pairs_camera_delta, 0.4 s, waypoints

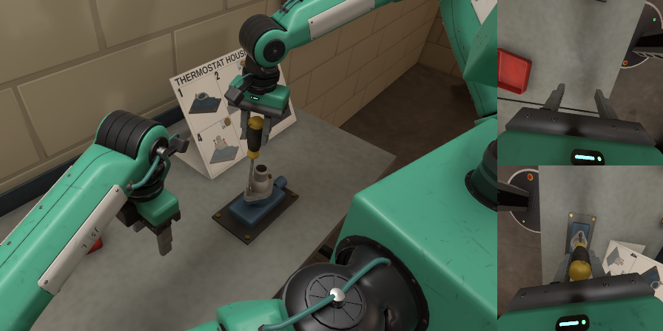R 14 -64 768, -6 73 68, -93 -29 23, 33. L -166 120 620, -7 73 68, 76 48 -44, 60. Base. Camera 738, 6 -74 -67

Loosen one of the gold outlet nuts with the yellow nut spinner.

R: position x=-1 y=+1 z=+0 rotation rx=+2.7 ry=-34.9 rz=-32.7 grip=-10 | L: position x=+0 y=+0 z=+1 rotation rx=-0.1 ry=+0.0 rz=+0.0
